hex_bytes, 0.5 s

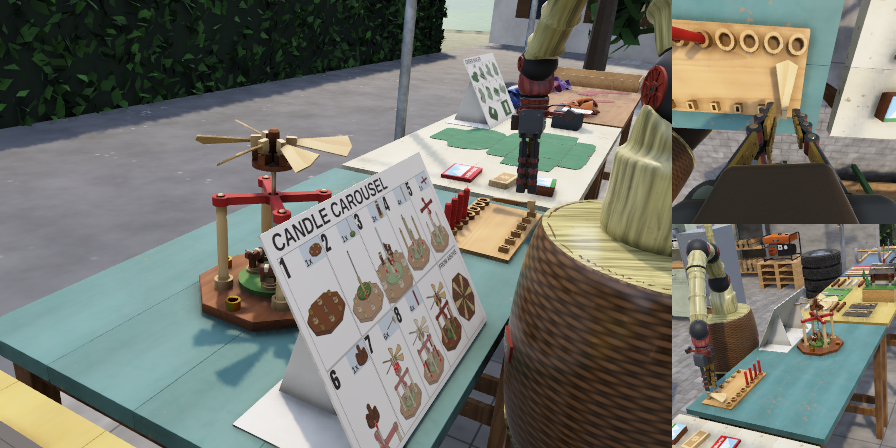R 479 408 1314, 7 100 -5, 42 2 91, 26. Base. Camera 500, 2 38 93, 100 -5 0

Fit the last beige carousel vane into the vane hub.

8027FF84D7F77FB7DDCCA800800800
